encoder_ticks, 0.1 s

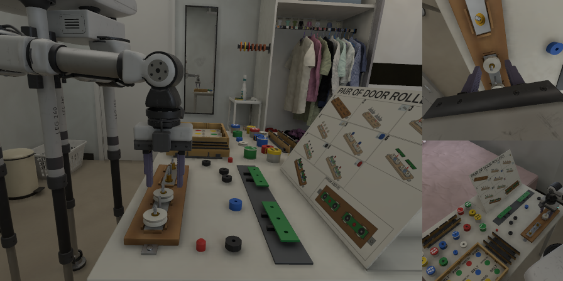R joints 97 94 -93 105 -86 86 -98, 592 -344 58, 0 1 -100, 96 27 1, 52. Torso joints 558. Base. Camera 792 -794 274, -22 94 -25, 97 23 4
3152,3122,991,3245,1070,3025,937,52,558,0,0,2048

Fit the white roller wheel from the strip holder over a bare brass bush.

3134,3142,1014,3293,1094,3037,1003,52,558,0,0,2048
